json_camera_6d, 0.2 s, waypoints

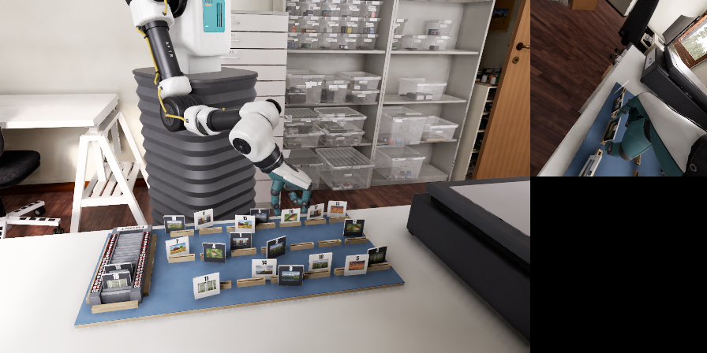R 64 80 848, -2 92 39, 98 -6 20, 33, tips 16 14 125, 15 80 126, 6 44 74, -10 40 66, -21 39 59. Base. Camera 460, 2 -92 -39
{"arm": {"position": [0.064, 0.080, 0.848], "rotation": [-0.208, -0.390, 0.897, 0.978, -0.062, 0.199], "gripper": 0.033, "thumb": [0.016, 0.014, 0.125], "index": [0.015, 0.080, 0.126], "middle": [0.006, 0.044, 0.074], "ring": [-0.010, 0.040, 0.066], "little": [-0.021, 0.039, 0.059]}, "base": [0.000, 0.000, 0.000]}

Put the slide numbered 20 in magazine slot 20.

{"arm": {"position": [0.064, 0.081, 0.849], "rotation": [-0.208, -0.389, 0.898, 0.978, -0.062, 0.199], "gripper": 0.027, "thumb": [0.015, 0.018, 0.125], "index": [0.015, 0.075, 0.126], "middle": [0.006, 0.044, 0.073], "ring": [-0.010, 0.040, 0.065], "little": [-0.021, 0.039, 0.060]}, "base": [0.000, 0.000, 0.000]}
